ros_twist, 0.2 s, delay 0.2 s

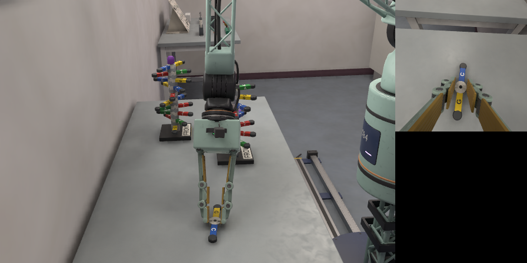R 649 304 32, 8 54 -84, 99 -15 0, 31. Camera 679 1141 645, 1 -91 -41, -100 1 -4

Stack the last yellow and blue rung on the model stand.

twist: {linear: {x: -0.002, y: -0.014, z: 0.049}, angular: {x: 0.01, y: 0.00, z: -0.05}}
gripper: {position: 0.020}
